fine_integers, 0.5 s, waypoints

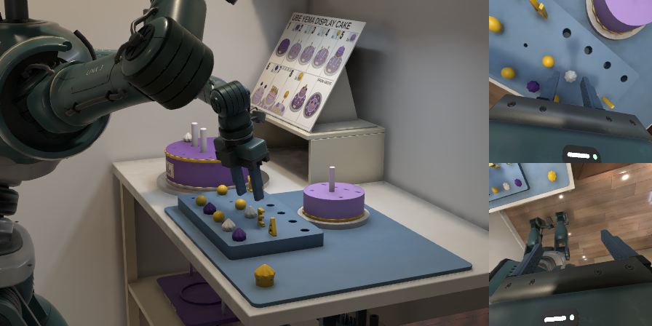R 231 -260 375, 0 0 -100, 0 -100 0, 110. L 471 58 91, 24 11 -97, 39 -92 -1, 41. Base. Camera -88 -1372 557, 35 90 -26, 93 -36 -1
23121,-26020,37514,31412,-2,-3,11000,47056,5824,9108,-29948,-5989,-3932,4100,0,0,0

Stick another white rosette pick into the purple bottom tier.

23134,-25980,37507,31415,-2,0,11000,46927,5379,8256,-29988,-5977,-3927,4100,-2,0,0
